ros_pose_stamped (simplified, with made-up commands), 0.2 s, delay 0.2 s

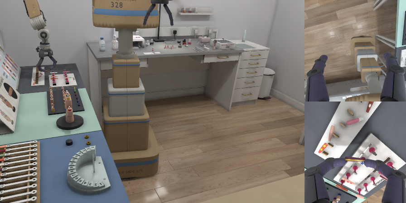R 98 -509 825, 1 -2 -100, -70 71 -2, 37, tips 0 -28 130, 0 26 130. L 386 135 1186, 0 0 -100, 0 -100 0, 126, tips 0 75 146, 0 -74 147. Base. Camera 1801 -177 1412, -88 19 -43, 18 98 5
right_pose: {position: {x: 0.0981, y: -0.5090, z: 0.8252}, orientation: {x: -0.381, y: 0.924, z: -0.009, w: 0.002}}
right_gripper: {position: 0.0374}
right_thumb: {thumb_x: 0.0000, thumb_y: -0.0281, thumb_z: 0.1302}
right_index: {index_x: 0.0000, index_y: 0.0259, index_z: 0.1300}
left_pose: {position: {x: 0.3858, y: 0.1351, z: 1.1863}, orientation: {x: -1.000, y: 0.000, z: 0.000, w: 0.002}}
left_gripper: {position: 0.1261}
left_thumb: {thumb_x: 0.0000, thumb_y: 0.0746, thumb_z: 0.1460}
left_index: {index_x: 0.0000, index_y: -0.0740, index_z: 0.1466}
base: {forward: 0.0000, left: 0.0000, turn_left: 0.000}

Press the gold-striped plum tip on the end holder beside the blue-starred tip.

right_pose: {position: {x: 0.0650, y: -0.4826, z: 0.8250}, orientation: {x: -0.115, y: 0.993, z: -0.013, w: 0.000}}
right_gripper: {position: 0.0225}
right_thumb: {thumb_x: 0.0000, thumb_y: -0.0260, thumb_z: 0.1292}
right_index: {index_x: 0.0000, index_y: 0.0212, index_z: 0.1281}
left_pose: {position: {x: 0.3859, y: 0.1351, z: 1.1862}, orientation: {x: -1.000, y: 0.001, z: 0.000, w: 0.003}}
